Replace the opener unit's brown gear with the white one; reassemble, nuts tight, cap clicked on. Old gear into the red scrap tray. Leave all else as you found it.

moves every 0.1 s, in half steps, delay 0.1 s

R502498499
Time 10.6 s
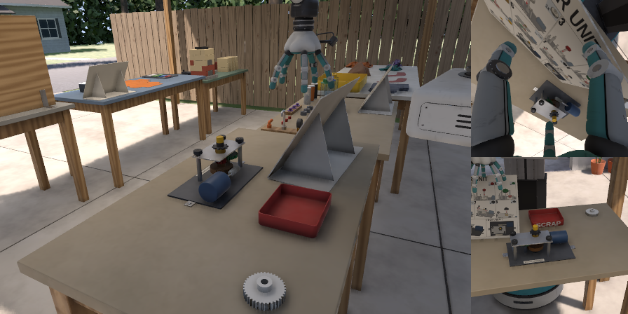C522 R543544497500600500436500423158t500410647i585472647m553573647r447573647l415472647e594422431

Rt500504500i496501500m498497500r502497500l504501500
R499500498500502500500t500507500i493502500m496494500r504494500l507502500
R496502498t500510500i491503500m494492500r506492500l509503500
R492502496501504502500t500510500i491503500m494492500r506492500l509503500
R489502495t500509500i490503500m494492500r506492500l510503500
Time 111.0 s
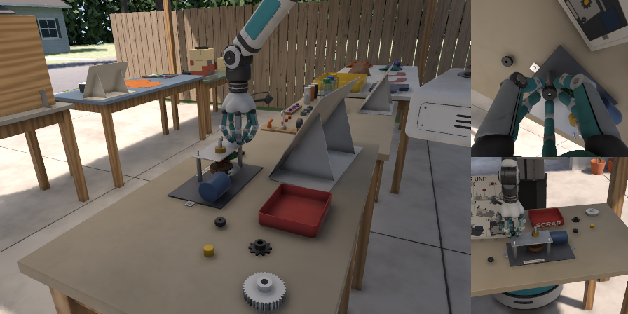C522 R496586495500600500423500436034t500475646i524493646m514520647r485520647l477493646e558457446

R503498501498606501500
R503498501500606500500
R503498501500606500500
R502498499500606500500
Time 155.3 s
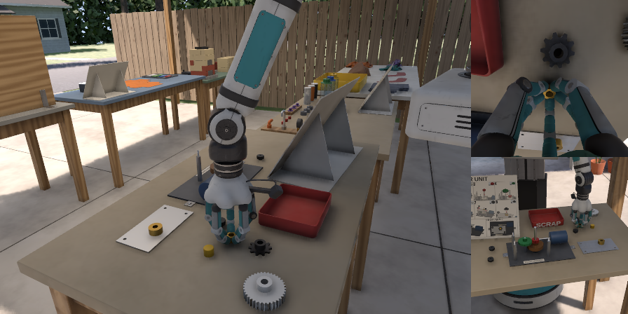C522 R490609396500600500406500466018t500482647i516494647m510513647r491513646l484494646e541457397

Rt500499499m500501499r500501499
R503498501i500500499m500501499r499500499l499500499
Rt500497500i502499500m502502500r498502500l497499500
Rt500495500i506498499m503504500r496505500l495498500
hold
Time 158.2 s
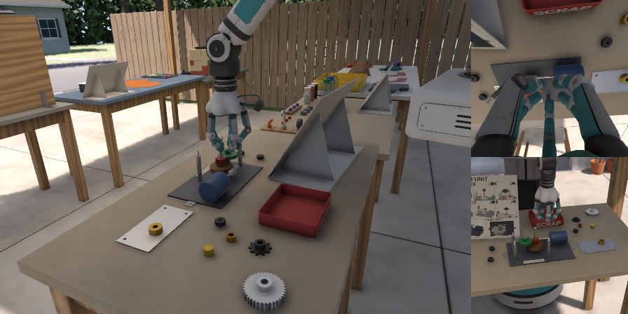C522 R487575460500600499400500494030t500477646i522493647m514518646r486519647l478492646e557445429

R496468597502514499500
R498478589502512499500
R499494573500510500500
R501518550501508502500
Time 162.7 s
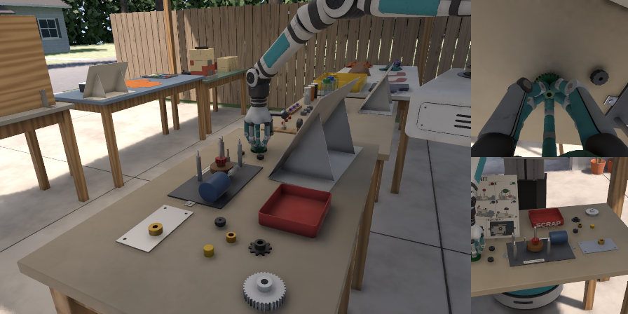C522 R513606535500600500406500466015t500484646i515495647m509512646r491512646l484495646e565487468

Rt500499500m500500499r500500499
Ri500500499m500500499r500500499l500500499
Rt500497500i502499500m502502500r498502500l497499500
Rt500495500i504498500m502503500r498503500l496498500
Rt500496500r498503500
Rt500498500i504499500m502503500r498503500l498499500
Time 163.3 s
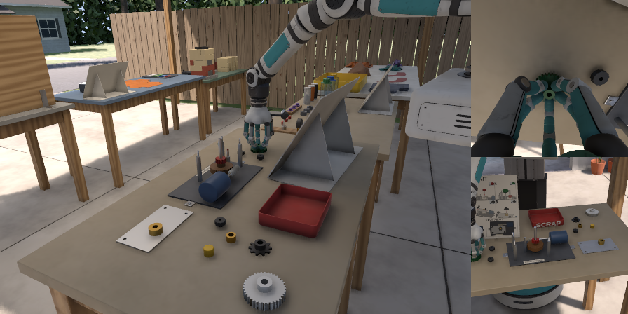C522 R513606535500600500406500466023t500480646i518494647m511515646r489515646l481494646e565487468

hold
Ri501500500m501502501l500500501
hold
hold
R502484499t500496500i504499500m502503500r498504500l496499500
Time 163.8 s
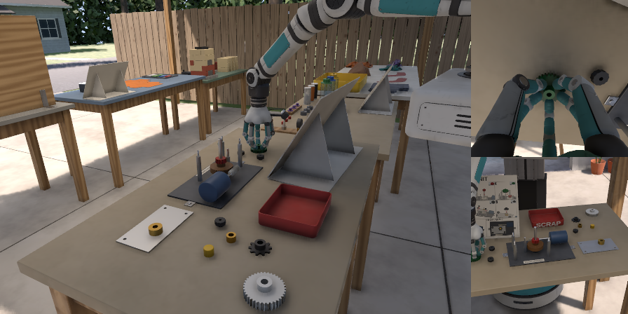C522 R513606535500600500406500466027t500479646i521493647m513518647r487517646l479493647e565487468

R501468497t500493500i506498500m504505500r496506500l493498500
R498444494
R494430485500498500500l496499500
R483426461500496500500
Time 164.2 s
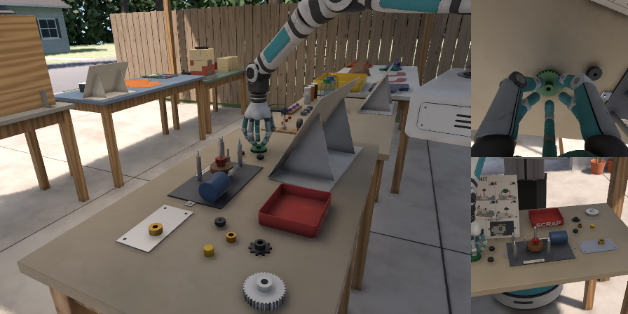C522 R513598535500600500406500466039t500472646i526492647m516522647r484522646l474491647e566478466

R472432437500496500500
R460442421500496500500
R456454414500494500500
R454464408500494500500
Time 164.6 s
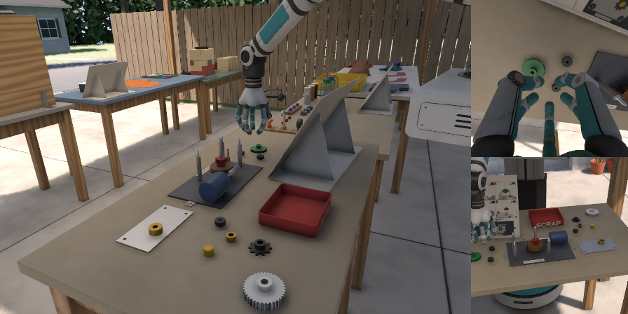C522 R505585521500600500407500463041t500472646i527492647m517523647r483523646l473491647e563464457

R454468408499494498500
R454468408497494499500
R455470410498494501500
R455468410498494501500
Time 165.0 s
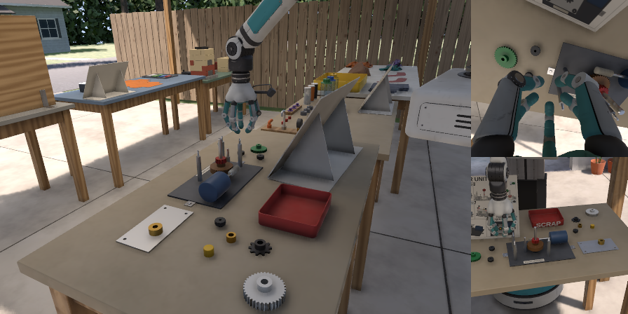C522 R495579502500600500409500459041t500472646i527492647m517523647r483523646l473491647e559456447

R456470411500494500500
R461474418500494500500
R466480429
R472488442498496501500
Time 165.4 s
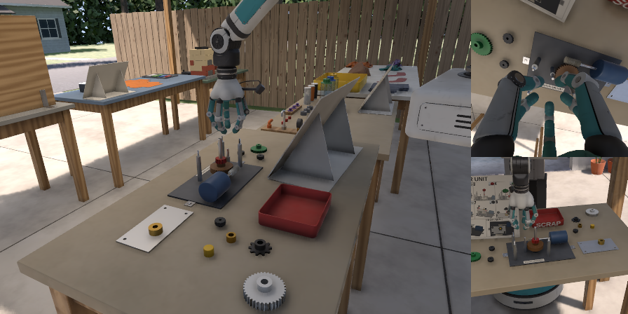C522 R485573483500600501411500455041t500472646i527492647m517523647r483523646l473491647e556451437

R478500454
R489524474
R498548489
R502564499
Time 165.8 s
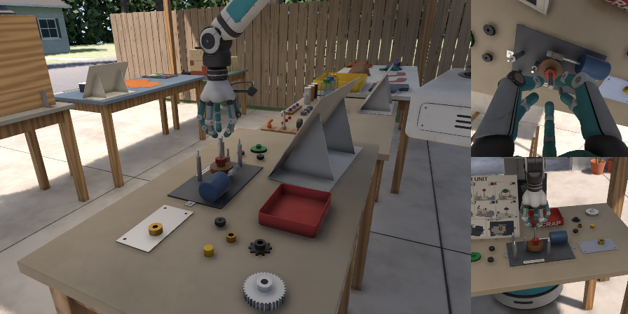C522 R481576475500600500411500454041t500472646i527492647m517523647r483523646l473491647e553454435

R503570501500498500500
R503564501
R503552501t500501500i498500500m498498500r501499500l502501500
R503534501t500504500i495501500m497496500r502497500l505502500
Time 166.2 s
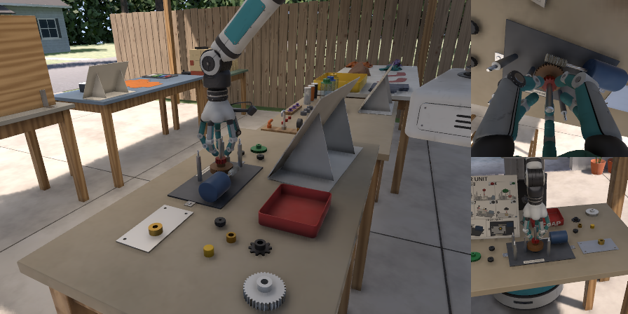C522 R481590475500600500412500453041t500472646i527492647m517523647r483523646l473491647e549462438

R503520501m497496500
R504510499t500504500i495502500m496495500r503497500l505501500
Rt500504500i495502500m496495500r503497500l505501500
Rt500504501i495502500m496495500r503497501l505501500
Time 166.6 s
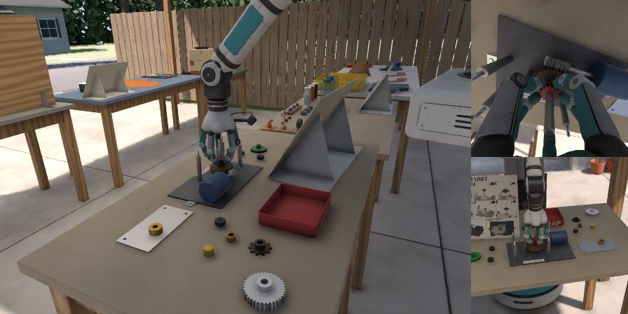C522 R481595475500600500412500453031t500476646i522493647m513518647r486520646l478493647e548464438

Rt500504500i495502499m499499499r502496500l501500499
Rt500499500i499500499r503496500l500500499
Rt500504498i494502497m496494497r503496498l506502497
R503496501t500509496i488504494m492488494r507491494l514505494
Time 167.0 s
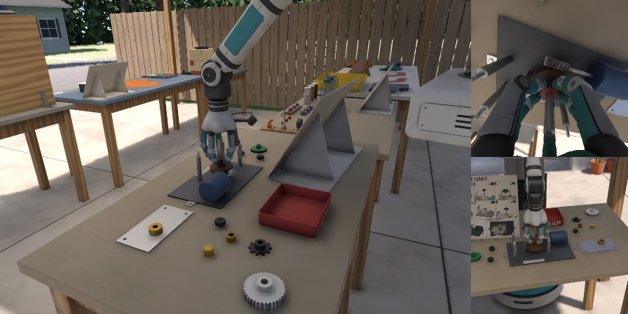C522 R481595475500600500412500453028t500478647i520493647m512518647r487518647l478493647e548464438

R503484501t500514493i482506490m488483490r510486490l519507490
R503468501t500514493i481506489m487482488r511485489l520507489
R502452499
R503444501m488483489
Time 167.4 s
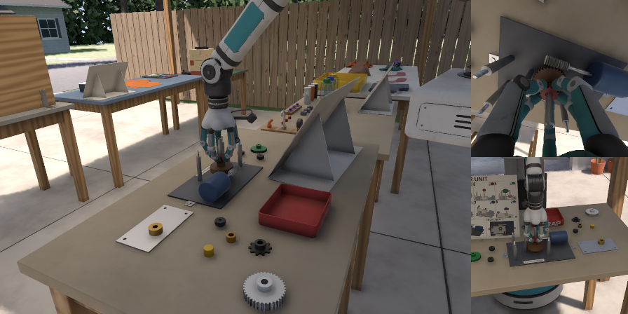C522 R481591475500600500412500453024t500480646i519494647m512516647r488517646l480493647e549460437

R501438502
R503440501
R503440501
R502444496
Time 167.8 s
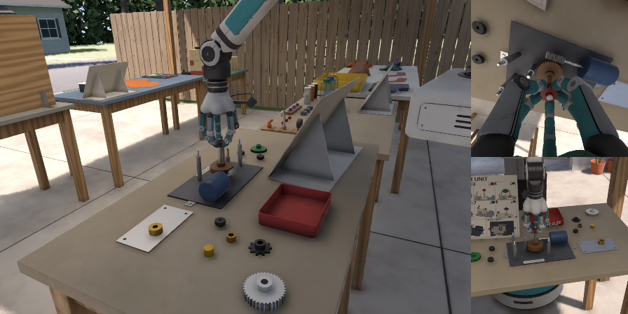C522 R481578475500600500412500453024t500480646i519494647m512515647r488517646l480493647e553453435

R500458478500502500500
R499480457
R497502432500504500500
R492518414500504500500
